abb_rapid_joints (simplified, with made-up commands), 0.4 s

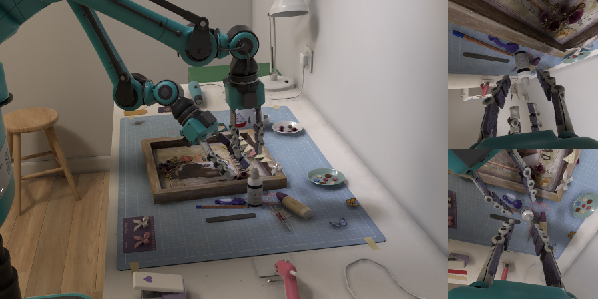R joints 1 54 119 1 87 84, 718 -188 161, 5 1 -100, 100 8 5, 39. L joints -20 60 154 25 43 -33, 696 -148 92, 58 -53 -62, 67 74 0, 60. Torso joints 176. Camera 482 -1421 724, 13 90 -41, 99 -15 -2
T_ROB_R: MoveAbsJ [1.0,53.8,119.0,0.7,87.1,84.4], v10, fine, tool0;
T_ROB_R: g_MoveTo 39.0;
T_ROB_L: MoveAbsJ [-20.4,59.9,154.4,25.2,42.8,-33.1], v10, fine, tool0;
T_ROB_L: g_MoveTo 59.9;
Set_torso [176.1];

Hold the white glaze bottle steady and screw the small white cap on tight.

T_ROB_R: MoveAbsJ [4.3,34.3,133.5,6.0,70.0,80.0], v200, fine, tool0;
T_ROB_R: g_MoveTo 56.6;
T_ROB_L: MoveAbsJ [-18.3,48.8,155.6,27.1,43.9,-35.8], v200, fine, tool0;
T_ROB_L: g_MoveTo 72.3;
